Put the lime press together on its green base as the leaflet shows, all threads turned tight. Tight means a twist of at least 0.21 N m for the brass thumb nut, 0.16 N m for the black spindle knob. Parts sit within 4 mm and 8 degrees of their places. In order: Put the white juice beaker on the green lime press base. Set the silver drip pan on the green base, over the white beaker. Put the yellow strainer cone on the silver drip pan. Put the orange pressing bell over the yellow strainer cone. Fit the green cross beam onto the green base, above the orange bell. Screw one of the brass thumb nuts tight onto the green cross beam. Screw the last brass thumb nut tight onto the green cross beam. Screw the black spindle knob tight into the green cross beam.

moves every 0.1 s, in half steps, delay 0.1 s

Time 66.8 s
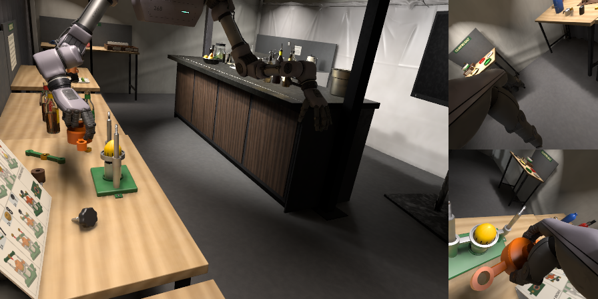C521 R399593492499600499587500452064t514507625i524587625m505586625r488543556l472540551e356541581 L599584563500600500456500590096t515512623i526395624m505394625r484394622l460398603e536542646

R556430543
R559444548
R557458548
R546474538
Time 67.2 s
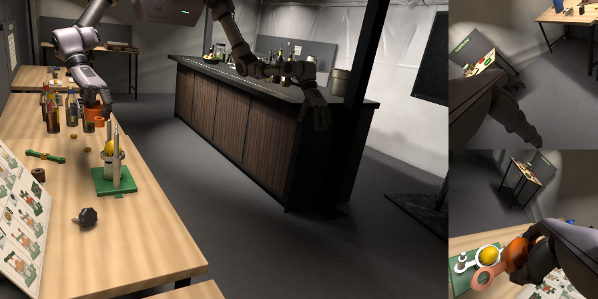C521 R411575502500600499588500452064t514507625i524587625m505586625r488543556l472540551e356542584 L599584563500600500456500590096t515512623i526395624m505394625r484394622l460398603e536542646

R535486528
R521498515
R511504507
R504506502
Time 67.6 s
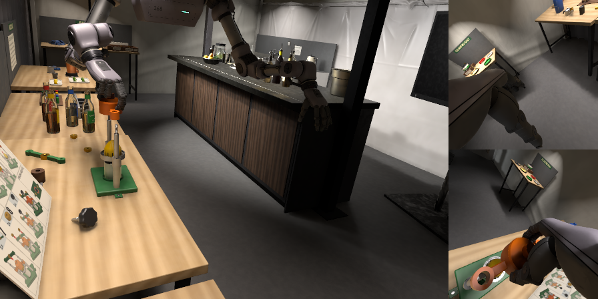C521 R419572508500600499588500452064t514508625i524587625m505586625r488543556l472540551e363547588 L599584563500600500456500590096t515512623i526395624m505394625r484394622l460398603e536542646

R500504500
hold
R500500500t504536494m500481496
hold
